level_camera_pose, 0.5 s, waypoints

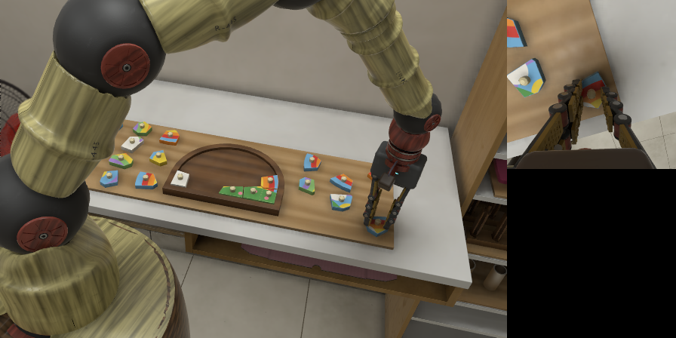R 315 751 701, -1 100 0, 87 1 -49, 27. Base. Camera 792, 4 67 75, 100 -5 0
R579688425499600500587501451027 B500500500

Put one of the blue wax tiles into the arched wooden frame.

R579688425499600500587500451000
